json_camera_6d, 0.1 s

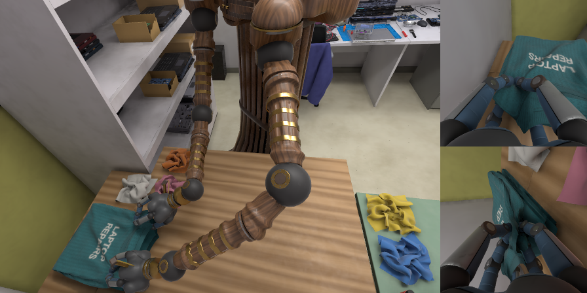R -330 302 907, -81 50 30, 53 85 0, 10, tips 0 -13 179, 16 2 181, 1 16 181, -12 -2 179. L -372 450 783, -83 34 45, -37 -93 4, 9, tips 0 13 179, 13 1 180, -3 -16 180, -16 -2 180. Base. Camera 1699, -11 -66 -74
{"right": {"position": [-0.330, 0.302, 0.907], "rotation": [0.259, -0.160, 0.952, 0.525, 0.851, 0.000], "gripper": 0.010, "thumb": [0.000, -0.013, 0.179], "index": [0.016, 0.002, 0.181], "middle": [0.001, 0.016, 0.181], "ring": [-0.012, -0.002, 0.179]}, "left": {"position": [-0.372, 0.450, 0.783], "rotation": [-0.430, 0.132, -0.893, -0.366, -0.930, 0.039], "gripper": 0.009, "thumb": [0.000, 0.013, 0.179], "index": [0.013, 0.001, 0.180], "middle": [-0.003, -0.016, 0.180], "ring": [-0.016, -0.002, 0.180]}, "base": [0.000, 0.000, 0.000]}

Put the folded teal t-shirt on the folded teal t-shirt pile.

{"right": {"position": [-0.327, 0.304, 0.909], "rotation": [0.261, -0.165, 0.951, 0.529, 0.849, 0.002], "gripper": 0.000, "thumb": [0.000, 0.008, 0.166], "index": [-0.020, 0.000, 0.158], "middle": [0.000, -0.019, 0.158], "ring": [0.017, 0.000, 0.158]}, "left": {"position": [-0.369, 0.452, 0.784], "rotation": [-0.431, 0.133, -0.892, -0.366, -0.930, 0.039], "gripper": 0.000, "thumb": [0.000, -0.008, 0.166], "index": [-0.020, 0.000, 0.158], "middle": [0.000, 0.017, 0.159], "ring": [0.016, 0.000, 0.158]}, "base": [0.000, 0.000, 0.000]}
